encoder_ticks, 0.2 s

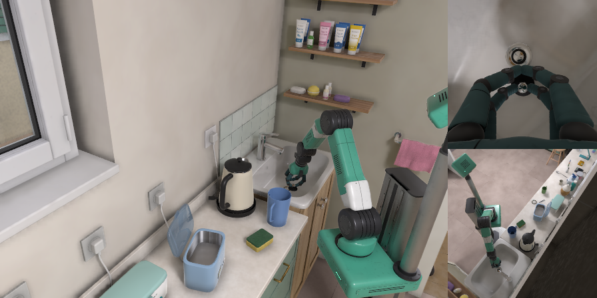R joints 86 37 108 3 16 96, 104 -547 76, 4 -32 -95, -100 7 -7, 0, tips 18 -7 144, 18 4 144, -18 15 147, -18 -15 146. Torso joints 663. Camera 739 940 1099, -16 -87 -47, -99 16 2
3025,2471,3277,2084,2228,3141,0,18,-7,144,18,4,144,-18,15,147,-18,-15,146,663

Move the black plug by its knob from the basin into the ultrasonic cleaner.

3025,2471,3277,2085,2229,3141,0,18,-9,145,18,6,145,-18,10,145,-18,-10,145,663
